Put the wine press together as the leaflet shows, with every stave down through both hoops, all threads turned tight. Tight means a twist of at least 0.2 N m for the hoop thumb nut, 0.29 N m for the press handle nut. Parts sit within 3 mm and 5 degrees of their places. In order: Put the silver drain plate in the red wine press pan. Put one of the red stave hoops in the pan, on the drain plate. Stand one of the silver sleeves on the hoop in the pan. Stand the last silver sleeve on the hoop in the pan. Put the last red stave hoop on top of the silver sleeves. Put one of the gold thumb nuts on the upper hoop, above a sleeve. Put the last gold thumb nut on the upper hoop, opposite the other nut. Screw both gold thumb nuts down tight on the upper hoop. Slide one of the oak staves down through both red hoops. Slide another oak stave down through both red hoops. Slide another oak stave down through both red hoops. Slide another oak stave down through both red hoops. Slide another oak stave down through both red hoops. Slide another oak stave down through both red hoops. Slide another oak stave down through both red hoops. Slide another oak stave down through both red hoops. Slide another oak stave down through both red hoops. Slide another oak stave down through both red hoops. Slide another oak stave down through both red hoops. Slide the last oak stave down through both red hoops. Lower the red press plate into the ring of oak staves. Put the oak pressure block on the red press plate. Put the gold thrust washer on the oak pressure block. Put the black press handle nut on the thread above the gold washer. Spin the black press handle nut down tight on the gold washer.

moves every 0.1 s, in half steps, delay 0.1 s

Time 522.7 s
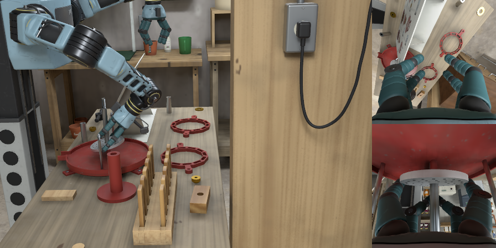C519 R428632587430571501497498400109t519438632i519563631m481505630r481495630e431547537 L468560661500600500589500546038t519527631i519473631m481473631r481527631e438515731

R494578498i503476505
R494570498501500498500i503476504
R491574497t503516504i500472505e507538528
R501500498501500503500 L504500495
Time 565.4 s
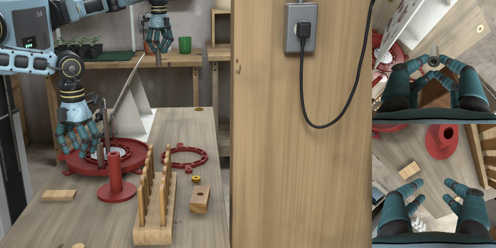C519 R426607511500600500585500448038t519473631i519527631m481527631r481473631e354534489 L471567660500600501574499567015t519515630i519484631m481495630r481505630e424525718

L439472390497522501500
L429474394497522501500
L423474401497522501500e531476449
L417474405499522502500e529474447
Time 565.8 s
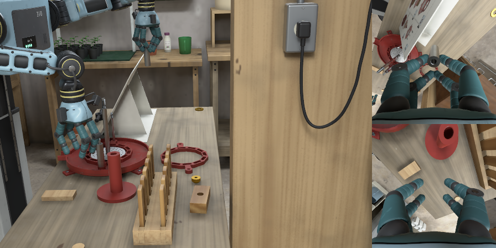C519 R426607511500600500585500448038t519473631i519527631m481527631r481473631e354534489 L460563640500600500582499557015t519515630i519484631m481495630r481505630e430521710

L414474406499522502500e529474440
L414476406497522501500e528472433
L414480406497520501500e528478427
L416490409497520501500e525480422
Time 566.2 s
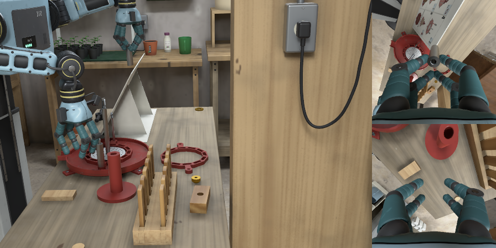C519 R426607511500600500585500448038t519473631i519527631m481527631r481473631e354534489 L445559624501600500589499545015t519515630i519484631m481495630r481505630e435516698

L421520417499518502500e525494424
L432554429499518502500e522510431
L452588451497518501500e519528454
L471610475497518501500
